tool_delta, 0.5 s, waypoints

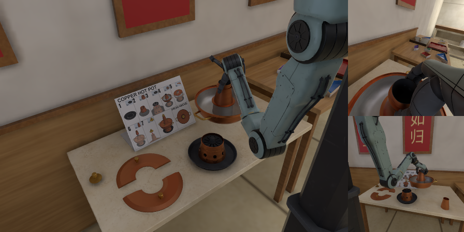R 222 607 1095, -28 90 32, 73 -1 68, 62, tips 18 16 148, 30 97 150, 8 96 150, -13 52 67. Base. Camera 911, -3 57 82, 100 6 0

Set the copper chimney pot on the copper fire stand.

R445345454495499513485t505537491i498480497m500481495r500500500 B500500500
